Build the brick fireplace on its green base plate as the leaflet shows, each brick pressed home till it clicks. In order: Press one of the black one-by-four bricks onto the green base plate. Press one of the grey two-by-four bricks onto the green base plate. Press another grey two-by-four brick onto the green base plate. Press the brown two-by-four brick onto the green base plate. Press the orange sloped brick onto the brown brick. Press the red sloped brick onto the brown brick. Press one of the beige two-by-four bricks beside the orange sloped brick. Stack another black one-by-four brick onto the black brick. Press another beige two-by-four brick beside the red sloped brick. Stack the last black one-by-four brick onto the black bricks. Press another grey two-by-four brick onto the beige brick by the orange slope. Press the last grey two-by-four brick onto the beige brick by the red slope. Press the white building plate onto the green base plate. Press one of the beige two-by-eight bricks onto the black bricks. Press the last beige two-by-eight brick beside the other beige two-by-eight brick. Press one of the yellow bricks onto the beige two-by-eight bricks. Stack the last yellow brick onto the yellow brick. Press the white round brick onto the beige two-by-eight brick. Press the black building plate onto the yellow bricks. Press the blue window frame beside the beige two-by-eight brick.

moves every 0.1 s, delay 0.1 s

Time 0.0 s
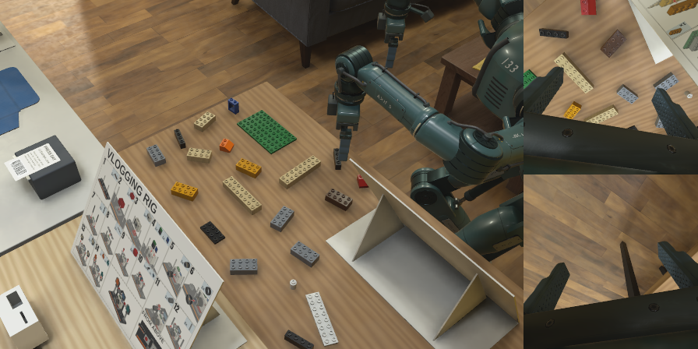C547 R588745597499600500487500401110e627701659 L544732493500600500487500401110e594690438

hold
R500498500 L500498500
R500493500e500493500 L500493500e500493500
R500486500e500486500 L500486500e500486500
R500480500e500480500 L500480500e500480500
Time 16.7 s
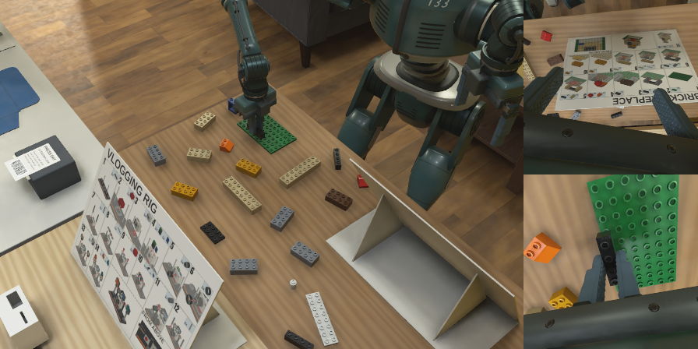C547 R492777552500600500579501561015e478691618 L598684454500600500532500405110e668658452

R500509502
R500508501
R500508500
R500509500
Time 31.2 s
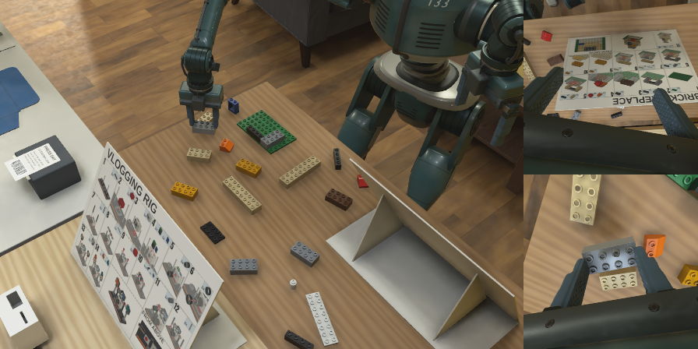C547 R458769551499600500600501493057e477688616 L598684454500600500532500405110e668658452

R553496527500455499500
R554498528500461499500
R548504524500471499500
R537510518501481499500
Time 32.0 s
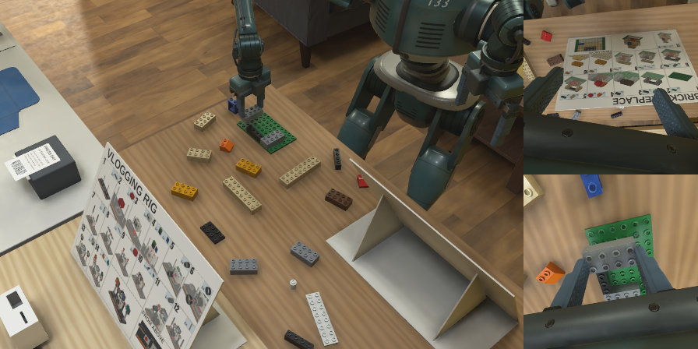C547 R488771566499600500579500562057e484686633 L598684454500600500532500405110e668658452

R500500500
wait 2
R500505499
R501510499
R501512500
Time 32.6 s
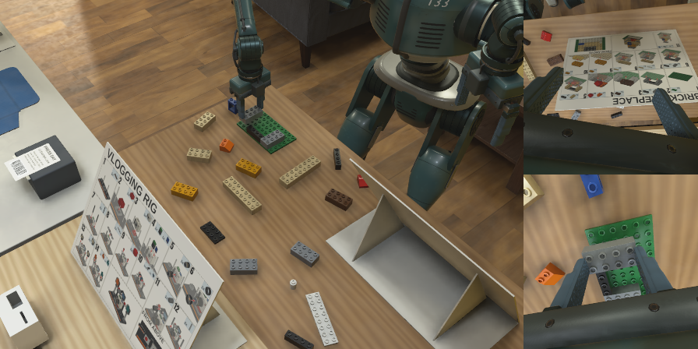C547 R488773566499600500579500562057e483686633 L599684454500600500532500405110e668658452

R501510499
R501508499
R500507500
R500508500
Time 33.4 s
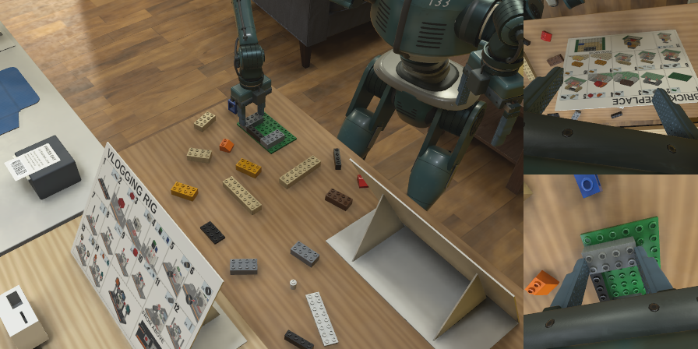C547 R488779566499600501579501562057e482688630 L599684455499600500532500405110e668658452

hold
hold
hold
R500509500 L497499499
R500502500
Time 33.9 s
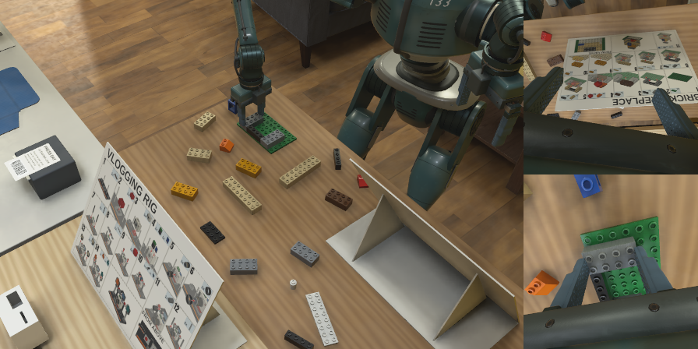C547 R488779566499600501579501562057e482688630 L599684455499600500532500405110e668658452

R500500500
R500500500500500500510
R500500500500500500505
hold
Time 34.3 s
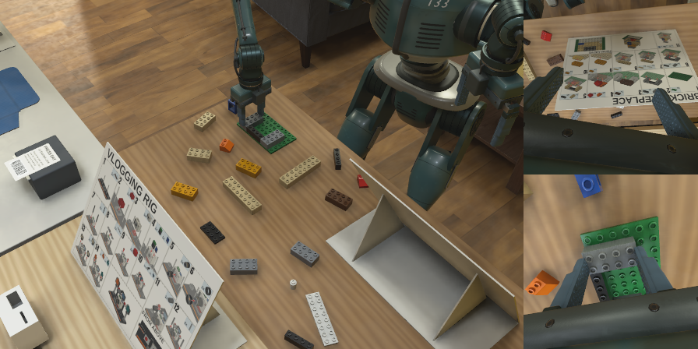C547 R488779566499600500579501562061e482688630 L599684454499600500532500405110e668658452

R500500500
hold
R500499500
R501497499
R504488495
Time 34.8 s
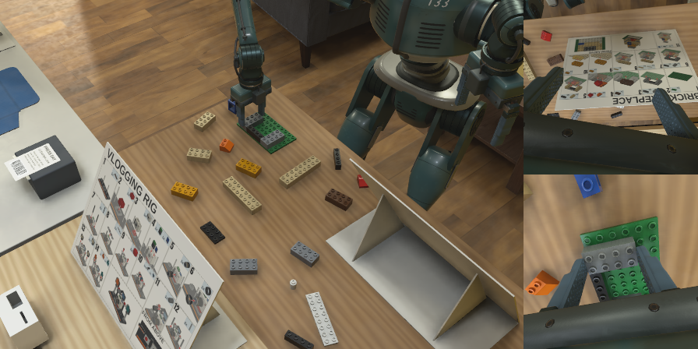C547 R488778566499600500579500562062e482688630 L598684454500600500532500405110e668658452

R509480488500499500500
R520479474500498500500e490499477
R531483460500497500469
R536489452500496500500
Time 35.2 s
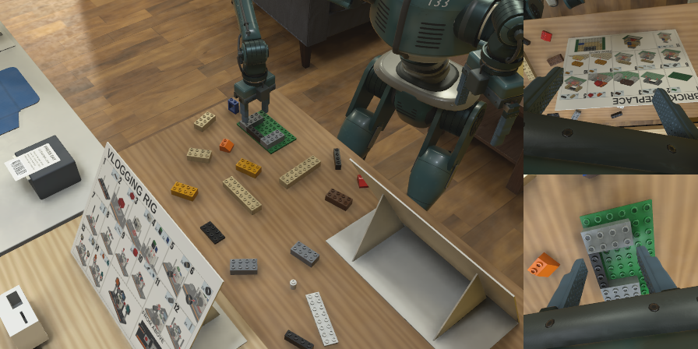C547 R493772560499600500578501563062e481688627 L599684454500600500532500405110e668658452

R539493450500495500500
R539495451500495500500
R539495450500494500500e498510433
R539495450500493500500e504507432
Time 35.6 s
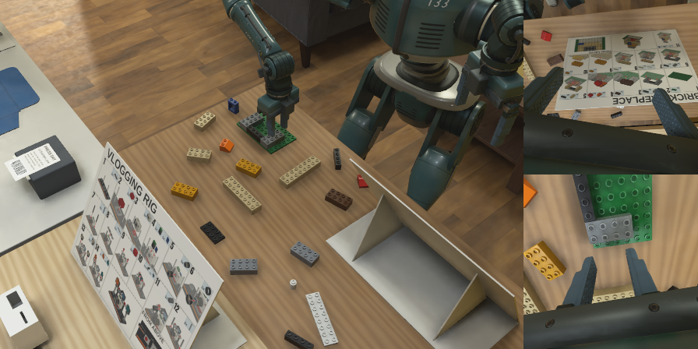C547 R508768539499600500574501568033e475693602 L598684454500600500532500405110e668658452

R539494450499493500500
R539495450499494499500
R539495450500494499500
R539495450500495500500
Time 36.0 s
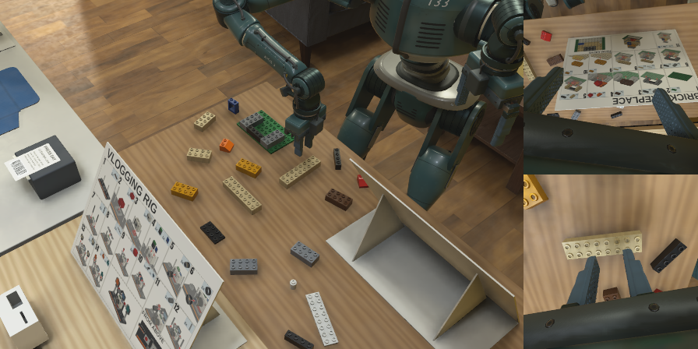C547 R525766518499600500567501574031e479696574 L598684454500600500532500405110e668658452

R539496451499495500500e530503446
R535502456499496500500e531503454
R529508463e529505464
R517510478499499500500
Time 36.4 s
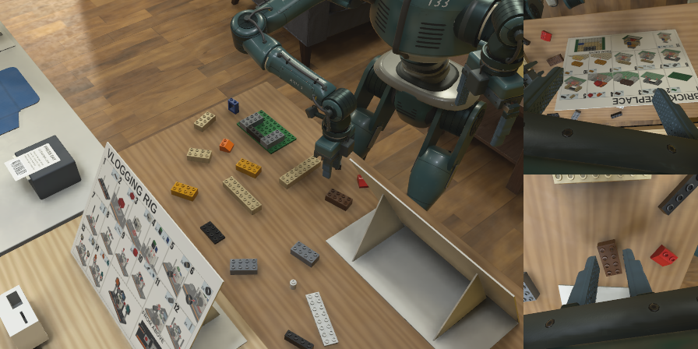C547 R541765497500600500561500579031e491698551 L599684454500600500532500405110e668658452

R506508491
hold
hold
hold
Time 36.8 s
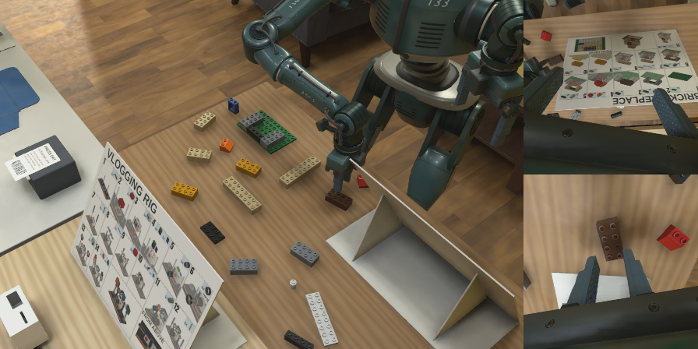C547 R545768491500600500561500579031e496700545 L598684454500600500532500405110e668658452

hold
R500511501
R500521501
R500528501
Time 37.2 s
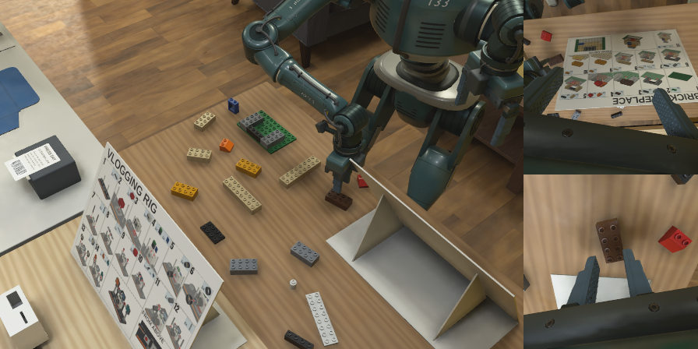C547 R545771491500600500561500579031e496700545 L598684454500600500532500405110e668658452

R500527501
R500519501
R500510500
hold
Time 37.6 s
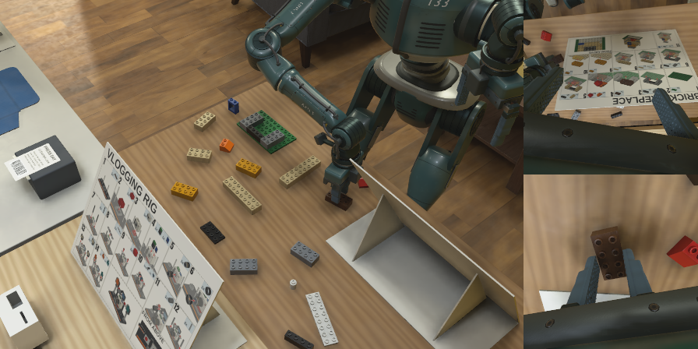C547 R545780492500600500561500579031e498706546 L598684454500600500532500405110e668658452

R500501500
R500501500500501500484
hold
R500501500500500500500
hold
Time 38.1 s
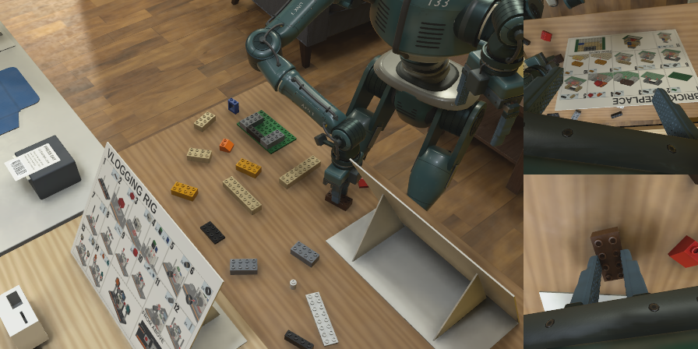C547 R545780492500600500561500579025e498706546 L599684454500600500532500405110e668658452

hold
hold
R497491504
R493482510500501500500
R483479523500502499500
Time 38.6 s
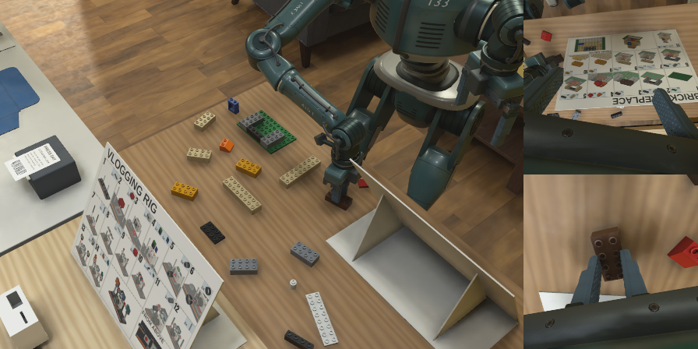C547 R545779492500600500561500579025e498706547 L599684454500600500532500405110e668658452

R474483537500503499500e468486535
R469488544499504499500e466487545
R468492547499505499500e469489551
R467495547500506498500
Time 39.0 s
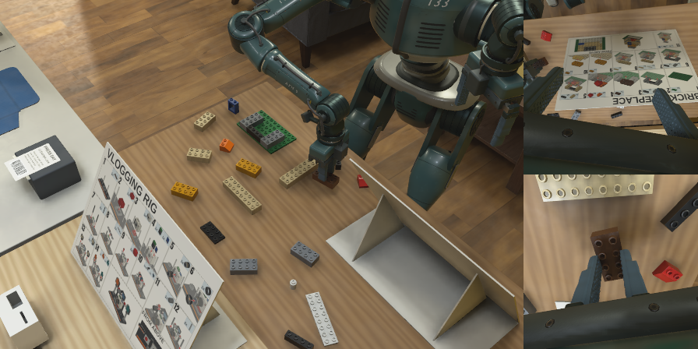C547 R535772506501600498564501577025e486701560 L598684454499600500532500405110e668658452

R467496547500506498500
R467496547499507498500
R467495548499507498500
R467495547499506499500
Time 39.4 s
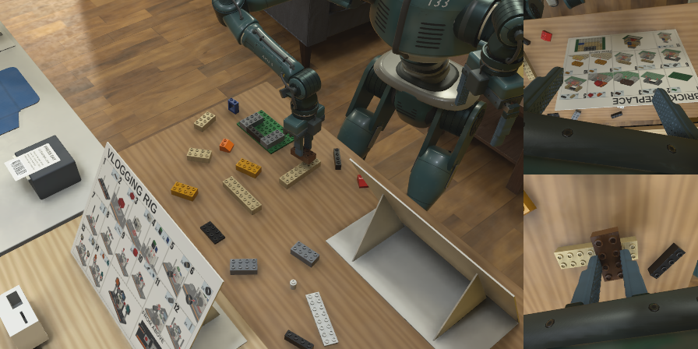C547 R521770526503600496571501570025e476697585 L598684454499600500532500405110e668658452

R467496547499506499500
R467497547499505499500
R468499546499504499500
R473505538500503499500
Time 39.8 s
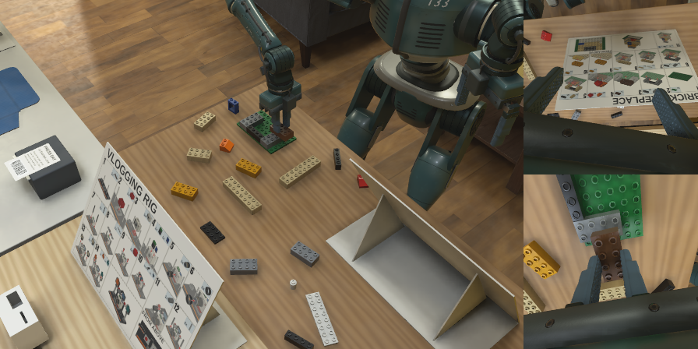C547 R508768546504600493577501564025e477691615 L598684454499600500532500405110e668658452

R480511527
R489510515500501500500
R496505505
hold
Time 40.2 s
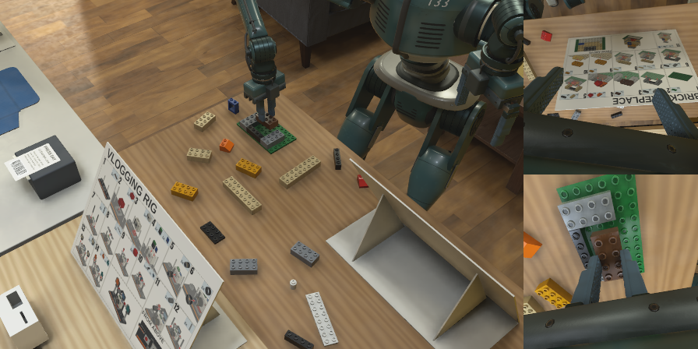C547 R499771558505600493579500562025e482687629 L598684454500600500532500405110e668658452

hold
hold
R500500500
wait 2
R500503500
R500506500500499500500
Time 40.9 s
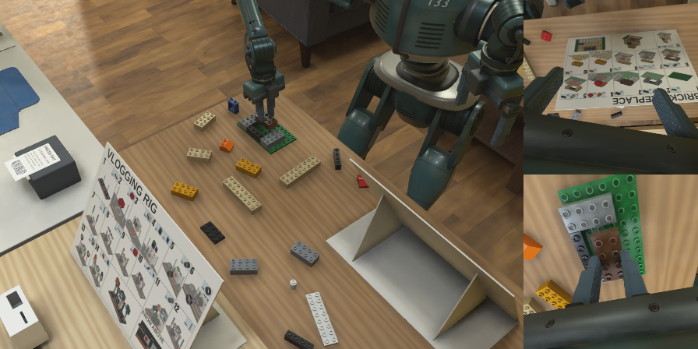C547 R499771559505600493579501562025e482687630 L598684454500600500532500405110e668658452

R500507500
R500506500
R499504501
R499502502500500501500
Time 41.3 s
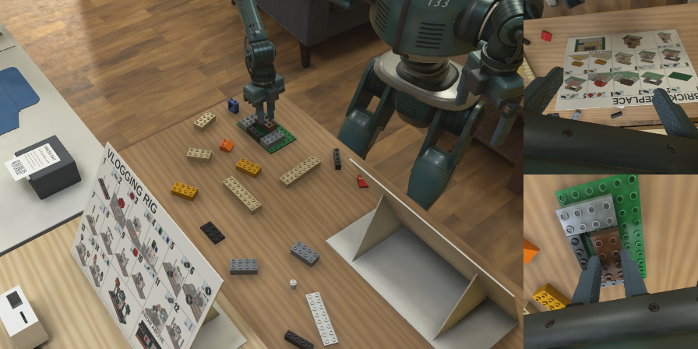C547 R499774559505600493578501562025e482688629 L598684454500600500532500405110e668658452

R499503501503500503500
R501505499506500505500e493504481
R501508498506500504500
R500509499
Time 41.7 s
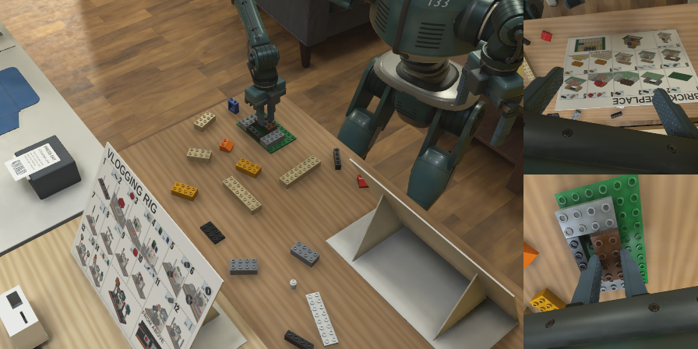C547 R499776559500600498578501562025e480689626 L598684454500600500532500405110e668658452

R500510501
R500511501
R500514500
R500520500
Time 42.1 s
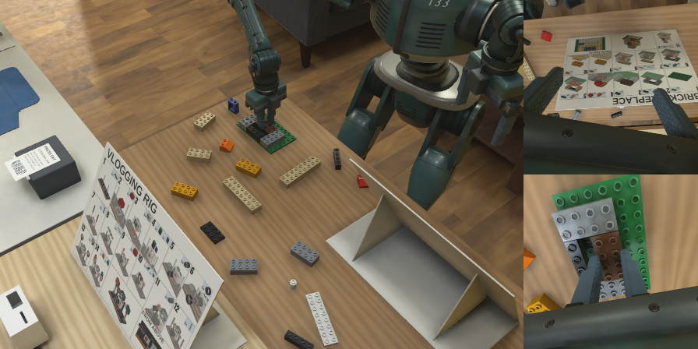C547 R499778559499600500578501562025e479691623 L599684454499600500532500405110e668658452

R500518501
R500518501
hold
hold
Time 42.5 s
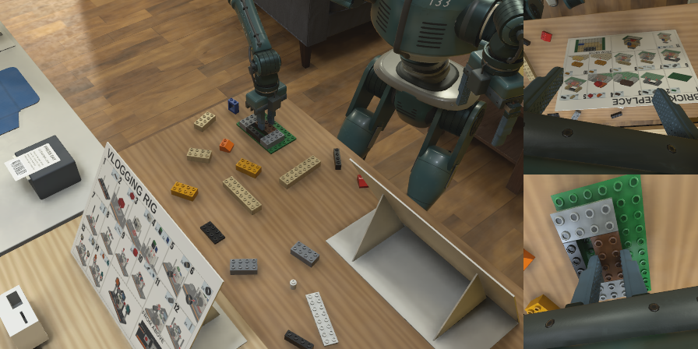C547 R499779559499600500578501562025e479691622 L599684454499600500532500405110e668658452

R500510501
R500502500
R500501500
R500500500500500500510
R500500500500500500505
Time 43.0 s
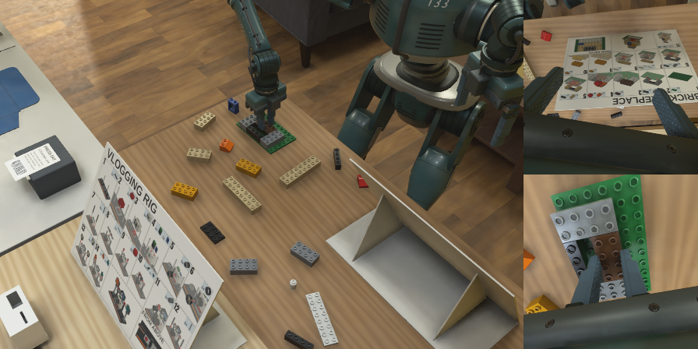C547 R499779558499600500578501562025e479691622 L598684454500600500532500405110e668658452

hold
hold
R500500500
hold
R500498500
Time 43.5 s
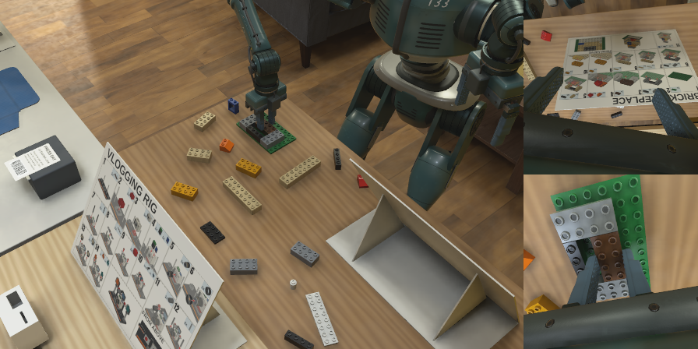C547 R499779559499600500578501562030e479691622 L598684454500600500532500405110e668658452

R496491498500499500500
R489485494500497500500
R476483487500489500500
R463484480500480500518
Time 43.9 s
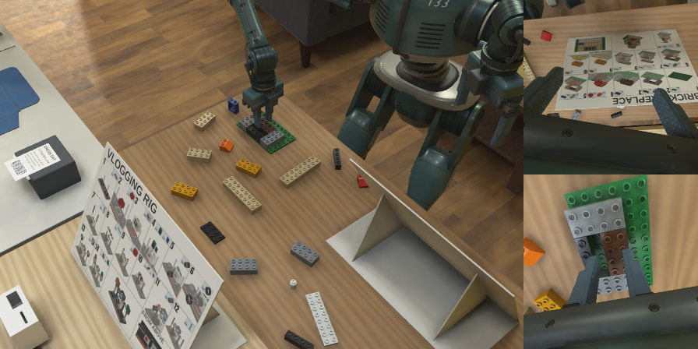C547 R496774557499600500576501565030e479690623 L599684454500600500532500405110e668658452

R455487475500473500500
R454491474500470500500e493494479
R459497476500475501500
R466503481500483501500
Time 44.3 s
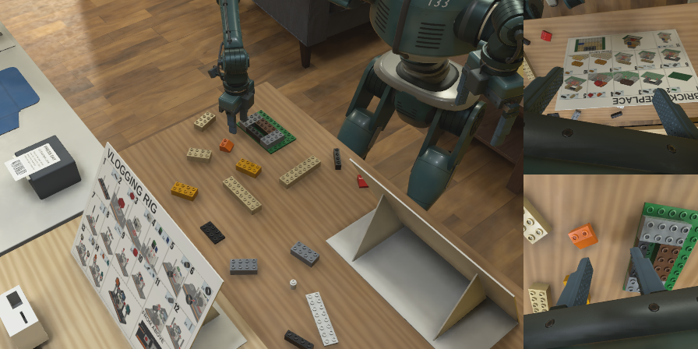C547 R477769547500600500546500589048e477687617 L598684454500600500532500405110e668658452

R480507490
R492507496500497500500
hold
hold
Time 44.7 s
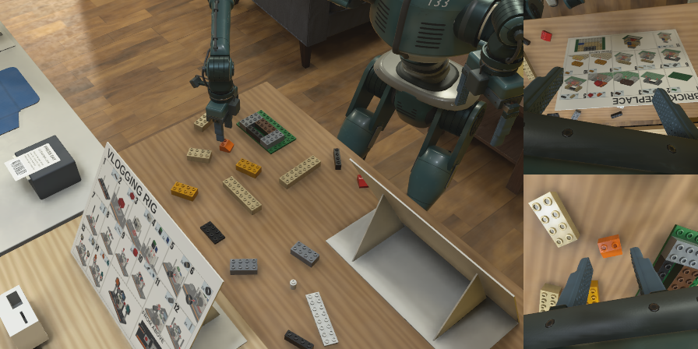C547 R470772543500600500536500593048e476688612 L598684454500600500532500405110e668658452

hold
R501510499
R502519498
R502525499
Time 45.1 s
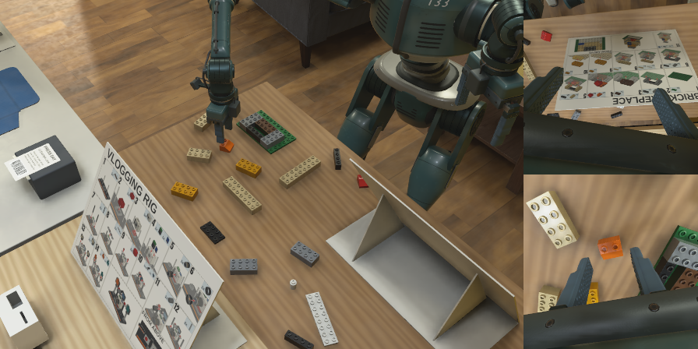C547 R470774543500600500536500593048e476689611 L599684454499600500532500405110e668658452

R500524500
R500518500
R500510500
hold
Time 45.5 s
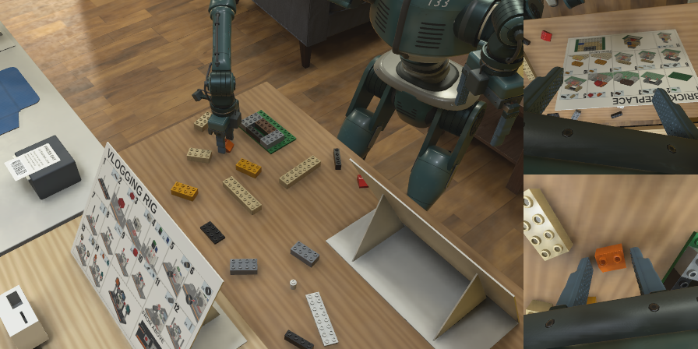C547 R470783543500600500536500593048e476693608 L598684454500600500532500405110e668658452

R500501500
R500500500500500500473
hold
R500500500
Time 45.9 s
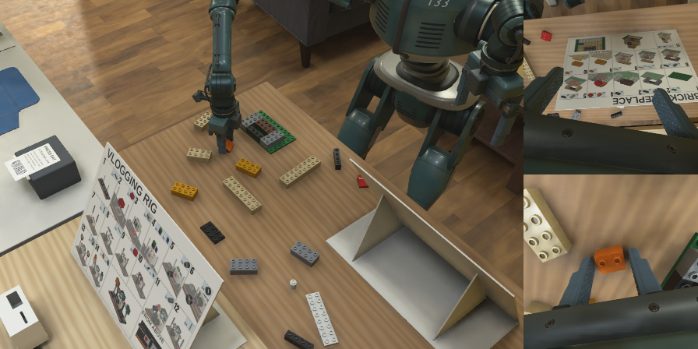C547 R471783543500600500536500593039e476693608 L598684454500600500532500405110e668658452

hold
hold
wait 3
R505489502500502500500
R512477505500505500500
